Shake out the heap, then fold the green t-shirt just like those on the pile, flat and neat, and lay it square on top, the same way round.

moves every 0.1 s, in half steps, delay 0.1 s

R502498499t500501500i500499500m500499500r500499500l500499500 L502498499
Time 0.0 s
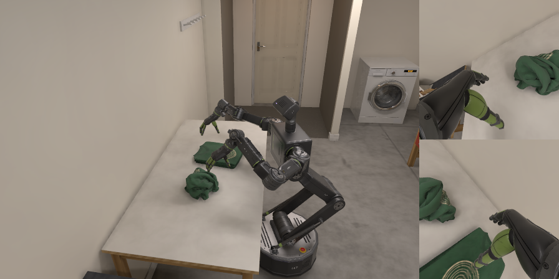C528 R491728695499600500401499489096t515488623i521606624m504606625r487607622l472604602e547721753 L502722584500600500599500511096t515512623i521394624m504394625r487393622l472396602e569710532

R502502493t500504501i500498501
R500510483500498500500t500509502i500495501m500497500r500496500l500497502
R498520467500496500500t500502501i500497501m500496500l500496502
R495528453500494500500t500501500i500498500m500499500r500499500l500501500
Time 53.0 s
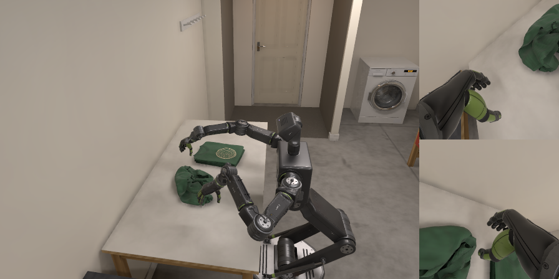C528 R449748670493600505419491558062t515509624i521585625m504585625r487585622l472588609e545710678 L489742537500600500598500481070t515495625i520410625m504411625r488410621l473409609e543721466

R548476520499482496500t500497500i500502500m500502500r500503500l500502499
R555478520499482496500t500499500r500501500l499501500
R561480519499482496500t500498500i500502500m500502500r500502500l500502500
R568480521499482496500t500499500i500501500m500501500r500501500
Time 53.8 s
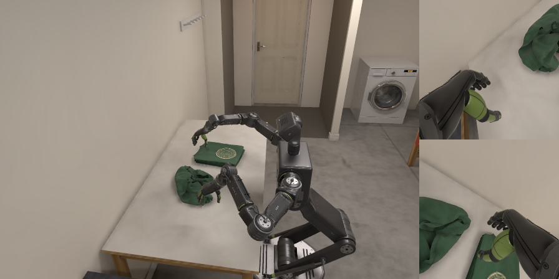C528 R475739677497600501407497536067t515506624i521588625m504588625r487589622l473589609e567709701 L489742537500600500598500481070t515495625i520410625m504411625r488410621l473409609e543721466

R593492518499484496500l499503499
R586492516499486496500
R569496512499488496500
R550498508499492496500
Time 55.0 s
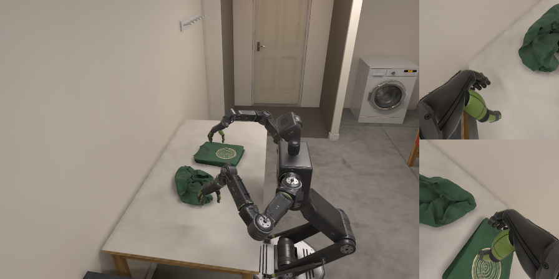C528 R502738682500600500402500520069t514505624i521589625m504589625r487589622l472590609e589713713 L489742537500600500598500481070t515495625i520410625m504411625r488410621l473409609e543721466

R501498497
hold
R502498499
R501498497500502500500
R498498494500506500500
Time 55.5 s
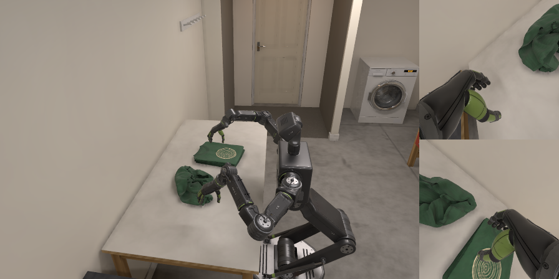C528 R502738682500600500402500520069t514505624i521589625m504589625r487589622l472590609e589713712 L489742537500600500598500481070t515495625i520410625m504411625r488410621l473409609e543721466

R495498487500510500500r500499500l500501500
R490498480500518500500
R487500473500524500500t501502500i500499500m500499500l500499500
R483504468501528502500t501501500r500499500l500499500
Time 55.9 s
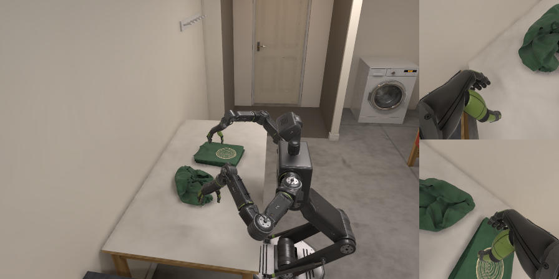C528 R500738679500600500405501530069t514505624i521589625m504589625r487589622l472591609e586712711 L489742538500600500598500481070t515495625i520410625m504411625r488410621l473409609e543721466

R482506464501530502500t500502500r500498500l500499500
R483510466500532500500t500506500i500496500m500498500
R483512468500532500500t500502500i500499500m500499500r500498500l500499500
R483516468502532499500t500506500i500497500m500498500
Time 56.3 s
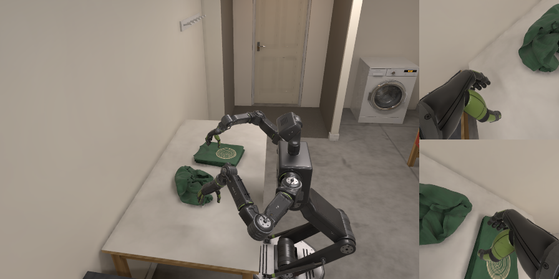C528 R495740671500600500414500551063t515509624i521586625m504587625r487587622l473589609e576709707 L489742537500600500598500481070t515495625i520410625m504411625r488410621l473409609e543721466

R486516469502532499500t500501500i500499500m500499500l500498500
R487518471501532502500t500499500m500498500r500499500
R487522473501532502500t500499500i500499500m500499500r500498500
R487524473500532500500t500499500m500498500
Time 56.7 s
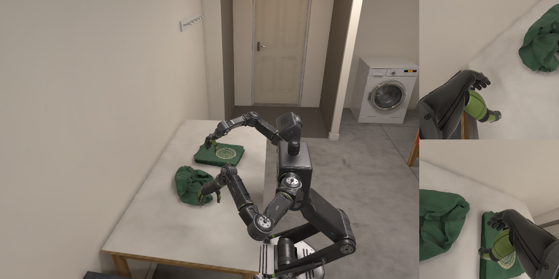C528 R492745665500600500429500571060t515510624i521585625m504586625r487586622l473587609e566708700 L489742537500600500598500481070t515495625i520410625m504411625r488410621l473409609e543721466

R487526473500532500500t500501500m500499500r500498500l500499500e460496464
R488528475500532500500t500506500i500497500m500499500e464490462
R491528476500530500500t500501500i500499500r500498500l500498500e468486461
R491530478500530500500t500506500i500496500m500498500r500499500e470486460
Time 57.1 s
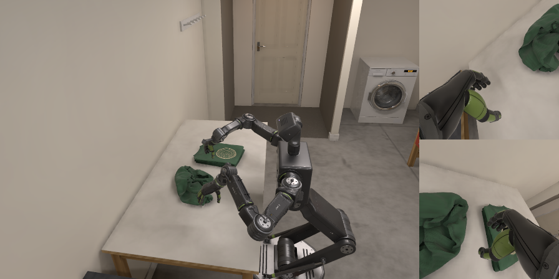C528 R489751659500600500448500586056t515513624i521583625m504584625r487584622l473586609e557707692 L489742537500600500598500481070t515495625i520410625m504411625r488410621l473409609e543721466

R492532479501532502500t500499500i500499500m500499500r500499500e469488458
R492536479501532502500m500498500e469492458
R492546479500528500500t500497500e471496458
R493562481500526500500e471502458
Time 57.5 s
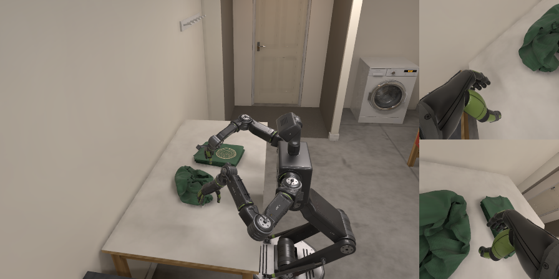C528 R486759654500600500470500595054t515513624i521581625m504583625r487583622l473585609e550704683 L489742537500600500598500481070t515495625i520410625m504411625r488410621l473409609e543721466

R496572484500524500500e474516465
R499574492500516500500e479530478
R502572499500508500500
R501564502
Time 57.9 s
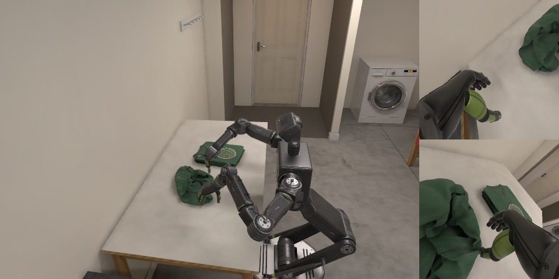C528 R485775651501600500485500599055t515512624i521581625m504582625r487583622l473585609e544708675 L489743537500600500598500481070t515495625i520410625m504411625r488410621l473409609e543721466

R501554502
R503540501
R503526501
hold
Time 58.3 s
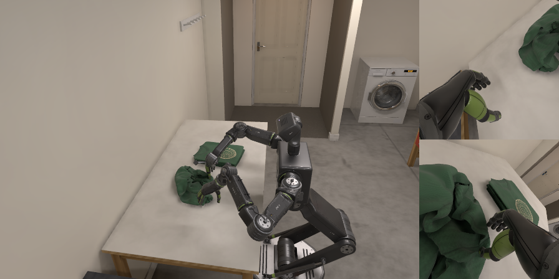C528 R485786651501600500485500599055t515512624i521581625m504582625r487583622l473585609e542714674 L489742537500600500598500481070t515495625i520410625m504411625r488410621l473409609e543721466

R503502501
hold
R503498501
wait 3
R501498504
hold
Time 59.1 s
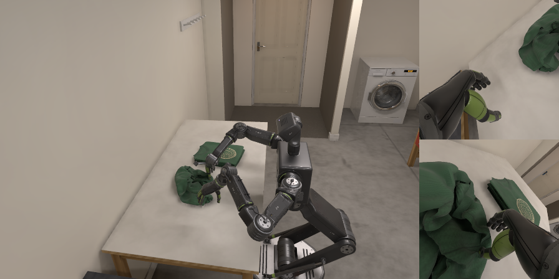C528 R485787651500600500485500599055t515512624i521581625m504582625r487583622l473585609e542715674 L489743537500600500598500481070t515495625i520410625m504411625r488410621l473409609e543721466

hold
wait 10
R503506501
R503512501t500505500i500495500m500495500r500495500l500494500
R503510501
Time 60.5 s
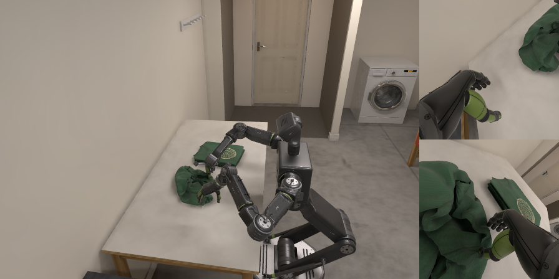C528 R485788651501600500485500599055t515512624i521581625m504582625r487582622l473584609e542715674 L489742537500600500598500481070t515495625i520410625m504411625r488410621l473409609e543721466

Rm500495500r500495500
R501500502t501514498i500493499m500497499r500494500l500495500
R503502501t502526494i500487498m500494499
R503502501t502526493i500486497m500493498r500495500l500495500
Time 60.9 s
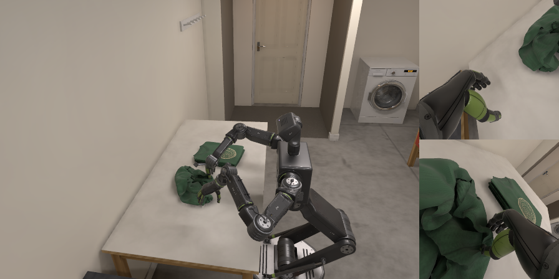C528 R485790651501600500485500599037t516523624i521573625m504576625r487575622l473577609e542716674 L489742537500600500598500481070t515495625i520410625m504411625r488410621l473409609e543721466

Rt501512497i500492499m500494499r500494500l500494500
R501500502t499498501i500498500m500496500r500493500l500493500
R503502501t499492504i500501501m500497501r500493500l500494500
R503502501t499491503i500502501l500496500
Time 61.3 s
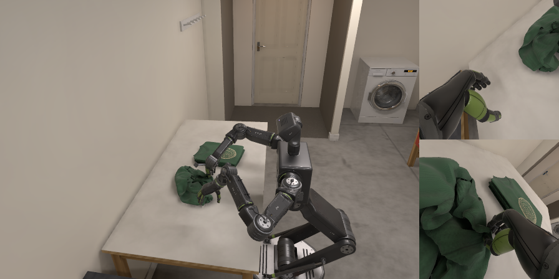C528 R485790651501600500485500599012t516539620i521563623m504569624r487568622l473569609e542717674 L489742537500600500598500481070t515495625i520410625m504411625r488410621l473409609e543721466

R503502501t499493503m500499501r500497500l500497500
R501502502i500501501r500498500l500497500
Rt499496502i500501501
R502504499m500499500r500498500l500498500
Rt500496501
R504502499t500494501i500502500m500501500r500502500l500502500
Rt500491501i500504500m500503500r500507500l500507500
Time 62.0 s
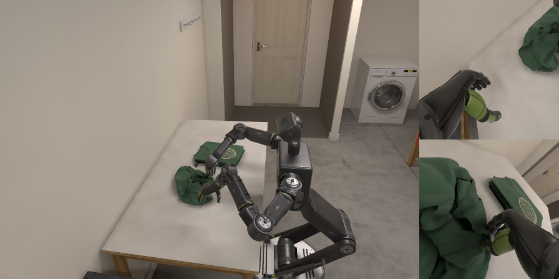C528 R485790652500600500485500599017t515533623i521565625m504567625r487562622l472564609e542717674 L489742537500600500598500481070t515495625i520410625m504411625r488410621l473409609e543721466

R503502501t500490501i500505500m500504500r500509500l500509500
Rt500491501i500505501
Rt500491501i500504501
Rt500500501i500497500m500496500r500495500l500496500
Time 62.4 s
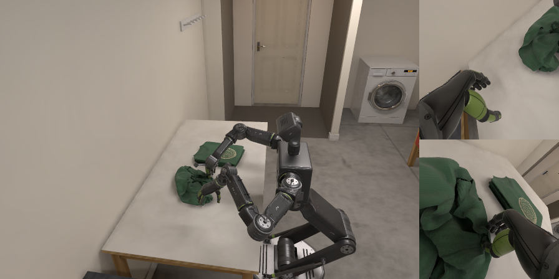C528 R485790652500600500485500599028t515527623i521570625m504570625r487570622l472572609e542717674 L489743537500600500598500481070t515495625i520410625m504411625r488410621l473409609e543721466

Rt500502501i500495500r500495500
Rm500496500
R503502501t500507498i500496499r500496500l500496500
Rt502521494i500490497m500495499r500495500l500495500
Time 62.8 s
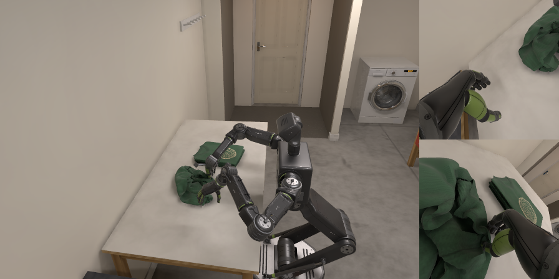C528 R485790651500600500485500599024t515527624i521566625m504567625r487566622l472569609e542717674 L489742537500600500598500481070t515495625i520410625m504411625r488410621l473409609e543721466

Rt503528489i500486495m500493497
Rt503524490i499487496m500493497l500497500
Rt502518492i499488496m500493498r500497500l500497500
Rt502517492
